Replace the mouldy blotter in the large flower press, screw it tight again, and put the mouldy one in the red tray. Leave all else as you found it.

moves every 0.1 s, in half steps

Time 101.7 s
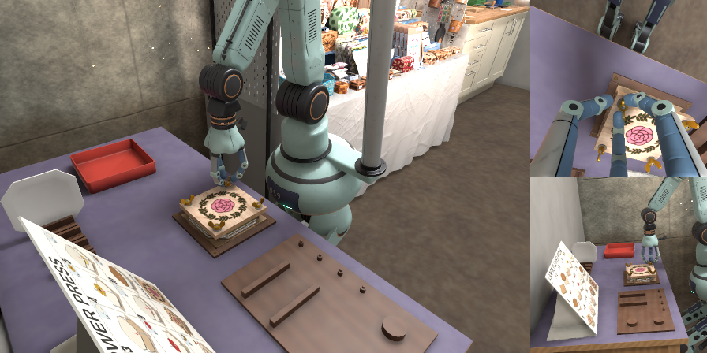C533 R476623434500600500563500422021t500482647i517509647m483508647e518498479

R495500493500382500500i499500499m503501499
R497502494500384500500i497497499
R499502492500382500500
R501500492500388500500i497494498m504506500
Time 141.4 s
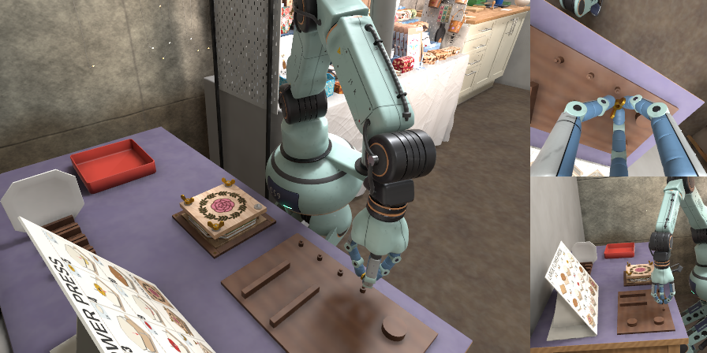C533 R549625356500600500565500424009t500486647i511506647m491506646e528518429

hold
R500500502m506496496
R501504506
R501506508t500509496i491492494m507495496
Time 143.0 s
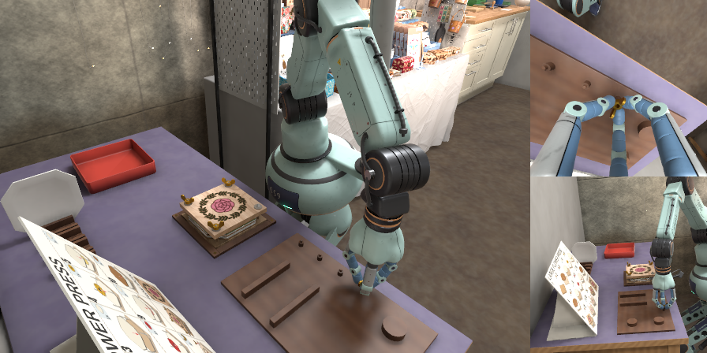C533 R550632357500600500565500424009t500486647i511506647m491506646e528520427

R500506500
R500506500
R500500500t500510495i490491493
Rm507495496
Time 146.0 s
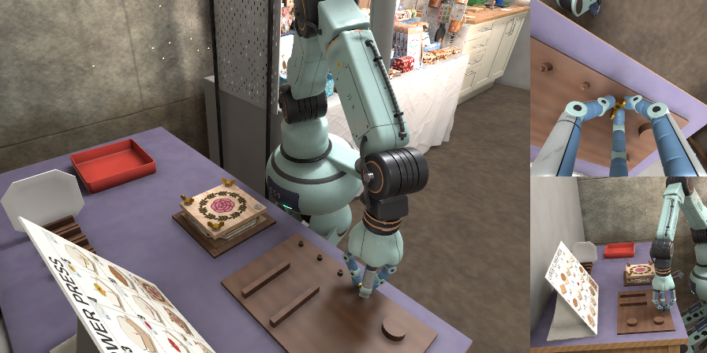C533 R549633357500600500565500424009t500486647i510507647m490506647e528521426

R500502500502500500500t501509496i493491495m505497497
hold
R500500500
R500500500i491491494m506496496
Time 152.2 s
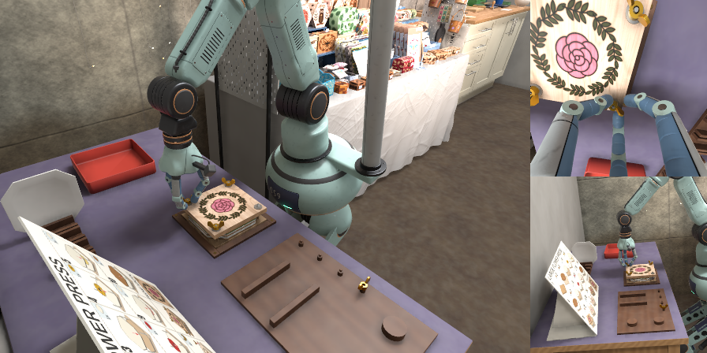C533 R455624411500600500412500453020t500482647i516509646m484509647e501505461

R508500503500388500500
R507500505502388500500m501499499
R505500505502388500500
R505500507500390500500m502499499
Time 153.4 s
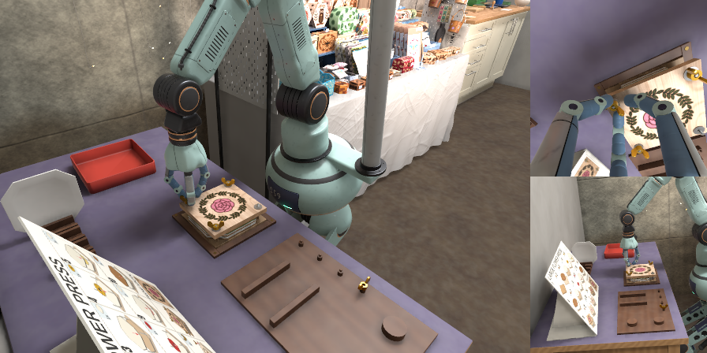C533 R456624415500600500599500485020t500482646i516509646m484509646e502504463

R492500503500388500500t500499500
R492500501502394500500
R496500501502434500500
R498500500500476500500
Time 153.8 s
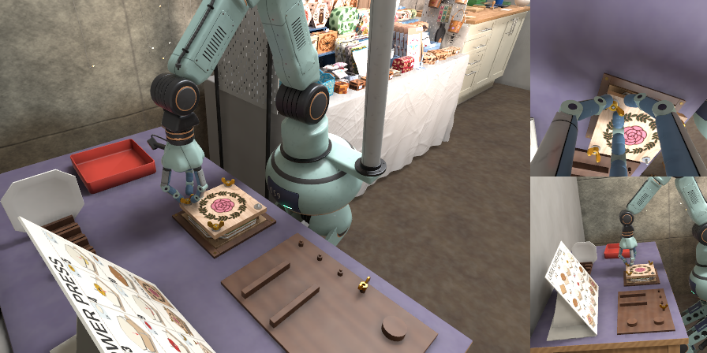C533 R455623415500600500586500550020t500482646i516509646m484509646e502504463

hold
hold
R500500500t500497501i502502501m500502500
R500502502t500494501i504503501m497503500
R501502504t500493500i504503500m497504499
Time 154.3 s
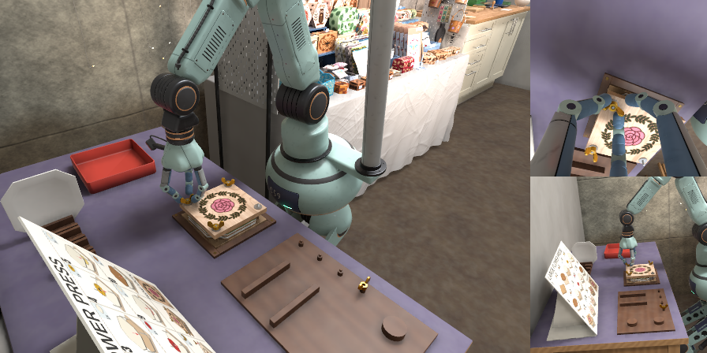C533 R455624415500600500584500554026t500478647i518510647m483510646e502504463

R503504504t500493500i505503500m495504500
R506502501t500497499
R506502499t500497500i505503500m494502501
R507502495
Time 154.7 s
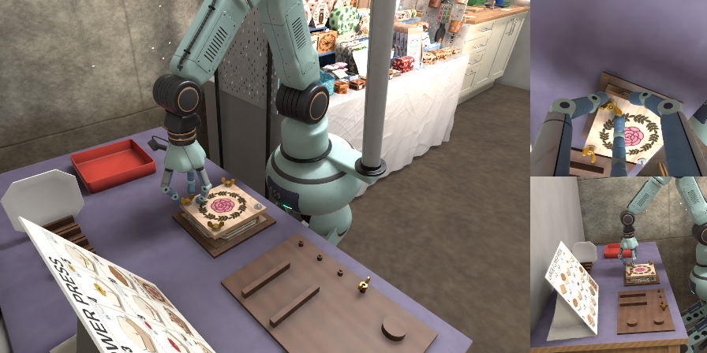C533 R456624416500600500584500554037t500473646i523513647m478513647e502504463

R511500491t500496500i505503500m495502500
R518500486t500496500
R524500483t500496500i503502500m497502500
R532500488t500497500
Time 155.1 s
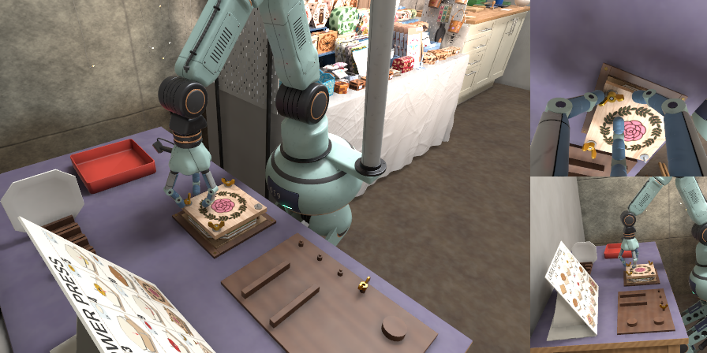C533 R460624413500600500584500554047t500467647i527516647m474515647e503504463

R538500499500502500500
R540500515500512500500
R533500527498522498500t500503499
R512500534500528498500t500505499
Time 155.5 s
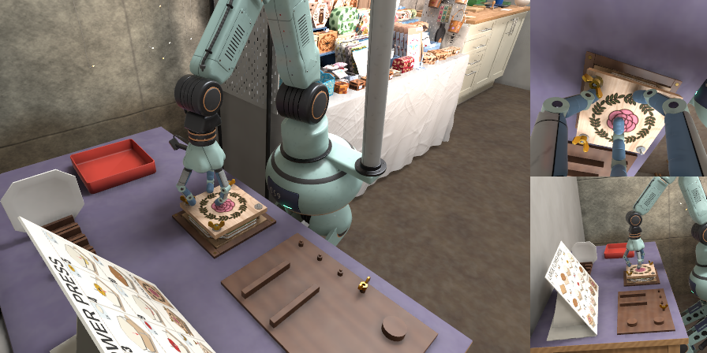C533 R467624416500600500590500544050t500463647i527516647m473516647e507502466

R491500535500530500500t500506499
R473500523500530500500t500506499
R461500507500530500500
R460500483500530500500
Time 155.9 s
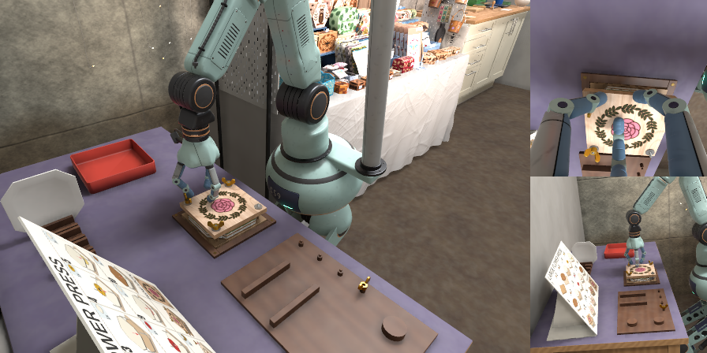C533 R462624419500600500597500524044t500473645i527516647m473516647e506502467

R466500465500530500500t500497501
R485500460500530500500t500496501
R501500462500528500500t500495502
R505500476500516500500t500496501
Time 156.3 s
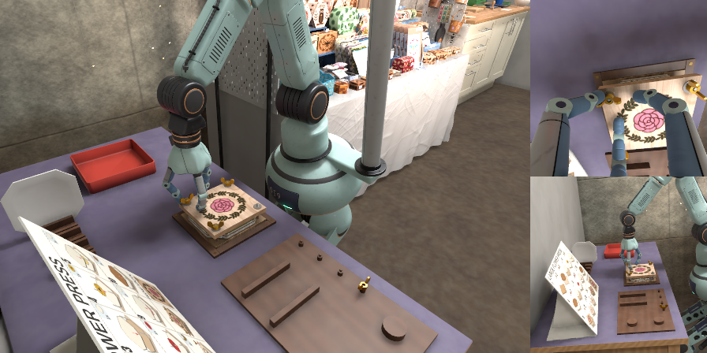C533 R459624412500600500600500503047t500468647i527516647m473516647e503504463

hold
hold
R500500498
R503500496500502500500t500501500
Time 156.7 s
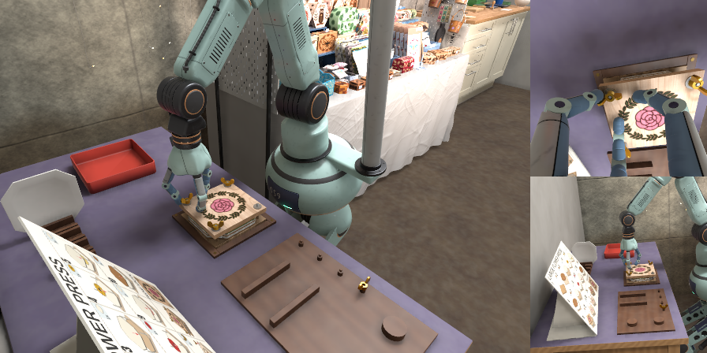C533 R459624411500600500600500502048t500466647i527516647m473516647e502504462

R508500483500512500500t500502500
R518500472500522500500
R537502479500528500500t500503499
R549500498500528500500t500504499
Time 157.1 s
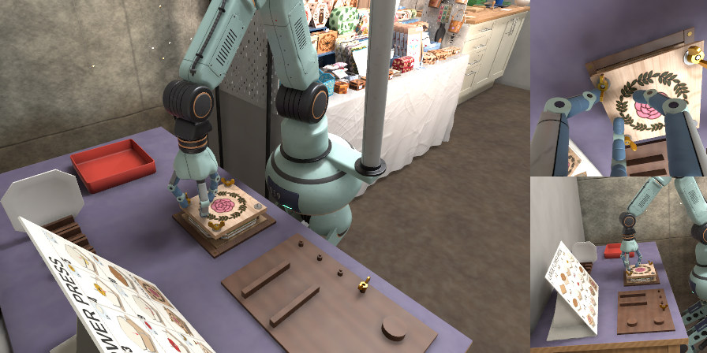C533 R465624407500600500599500485049t500465647i527516647m473516647e503505461

R537500527498528500500
R508500547498530498500t500506499
R472500541500530498500t500505499
R447500519500530500500
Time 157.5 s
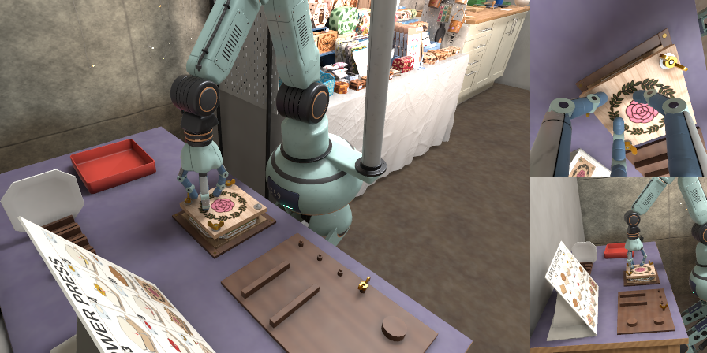C533 R464624414500600500593500464043t500474645i527516647m473516647e506503465

R444500484500530500500t500497500
R458500454500528500500t500495501
R488500440500528500500t500495501
R520500442500528500500t500497501
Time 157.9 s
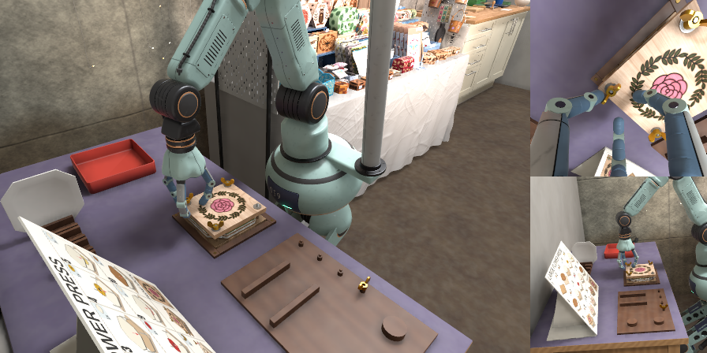C533 R458624405500600500583500445048t500467647i527516647m473516647e500506460

R544500472500528500500
R550498503500528500500
R532498535500530500500t500503499
R503500551500530500500t500504499
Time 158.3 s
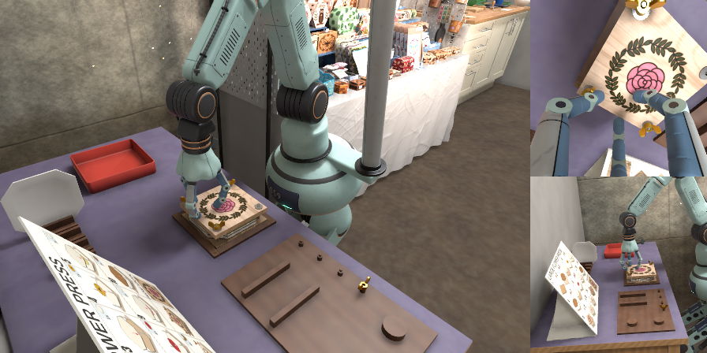C533 R465624407500600500570500428046t500470646i527516647m473516647e504504461

R468500544500530500500
R445500521500530500500
R442502484500528500500t500497501
R455500456500528500500t500496501
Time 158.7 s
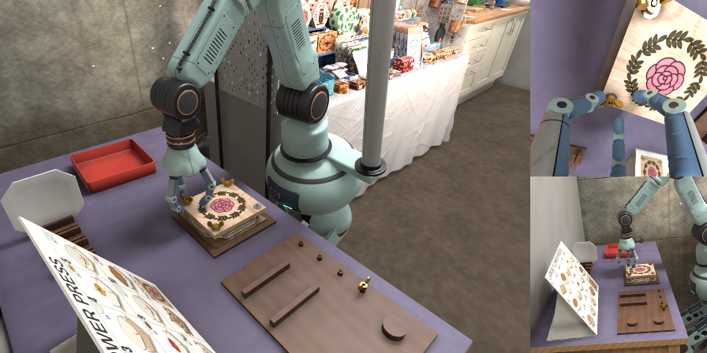C533 R455624408500600500552500415047t500469646i527516647m473516647e501505461

R486500442500530500500
R517500446498528500500
R542500475498528500500
R547498508500528500500t500504499
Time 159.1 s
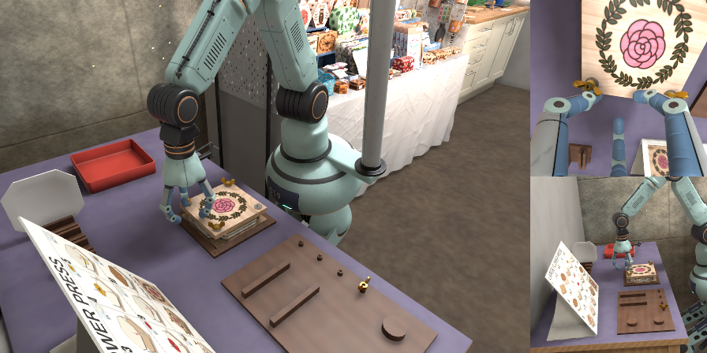C533 R458624400500600500535500406050t500465647i527516647m473516647e499507456

R529498540500528500500
R500500557500530500500t500502499
R466502546500530500500
R442502523500530500500t500497501
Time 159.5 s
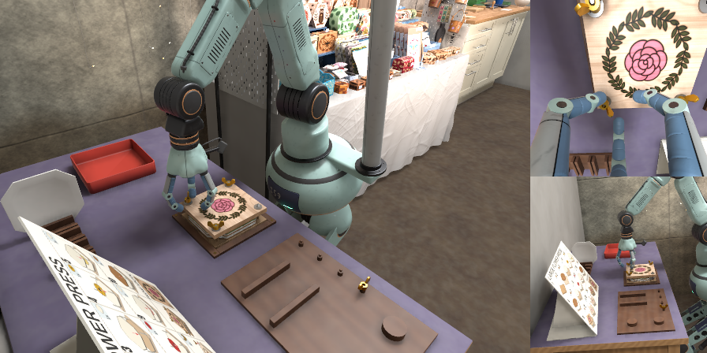C533 R457623409500600500512500401045t500471645i527516647m473516647e502505461

R441500488500528500500t500496501
R455498460500528500500t500497501
R487500446500528500500
R519500450500530500500
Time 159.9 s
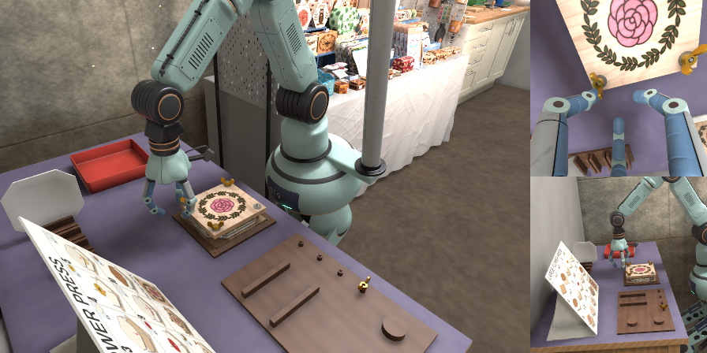C533 R450623403501600500493500400050t500464647i527516647m473516647e496509456

R541500481500530502500t500504500
R546500516498528502500t500505499
R528500546498528500500
R498500560500530498500
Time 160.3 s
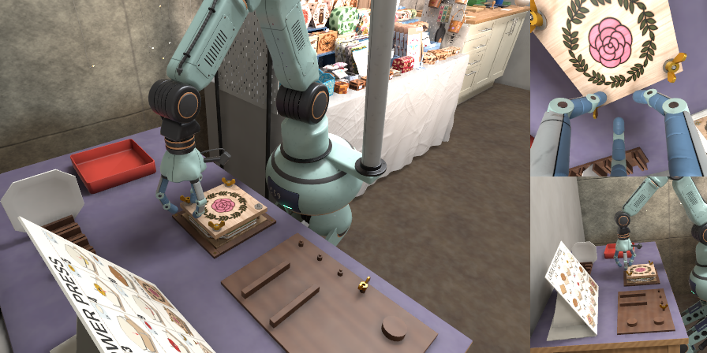C533 R457623406500600500469500405045t500472646i527516647m473516647e500506458

R463502550500530500500t500497501
R442500525500528500500t500496501
R443500490500528500500
R459500462500528500500t500500501i499499500m501499500
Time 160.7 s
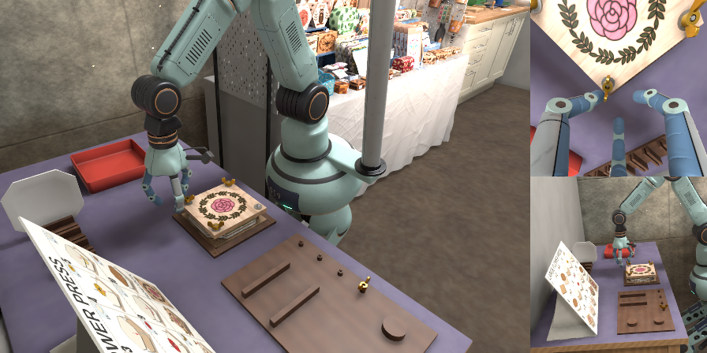C533 R447623409500600499451500413047t500468647i527516647m473516647e497507459

R496500457500528500500t500506499i493496498m507496498
R527500465500526502500t500505500i496498500m503498500
R538500489500516502500t500510497i488493496m511493496
R535500507500506500500t500501500i500500501m500500501
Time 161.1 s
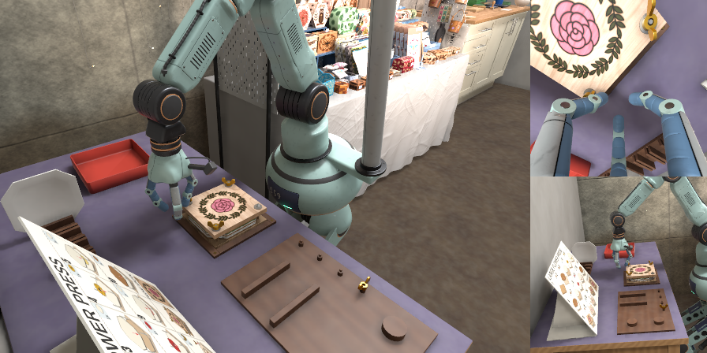C533 R451623403500600500436500423030t500476645i520512645m480511645e497509456

R524498501t500499501
R517498494
R521498511
R524498535t500499500m499501500
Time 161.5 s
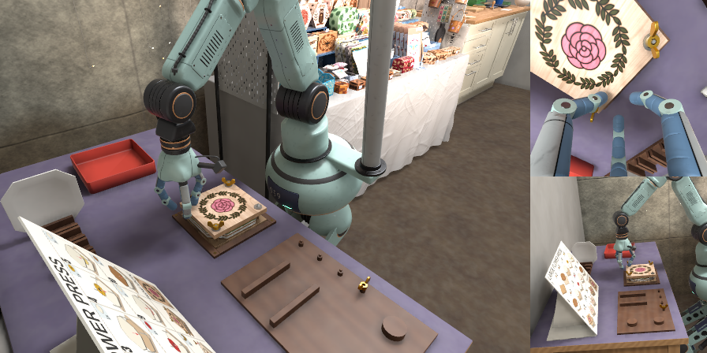C533 R456623405500600500436500423037t500473647i523514647m477513647e499507458

R509500550i501500500
R489500549
R488500531
R494500511
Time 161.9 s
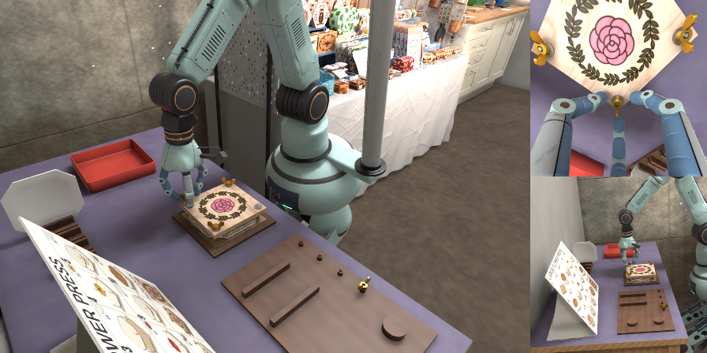C533 R455623413500600500436500423038t500473647i523513647m477514647e502505463

hold
hold
hold
R500502500500474500500
R500504500500446500500t500505500i496498500m503497500
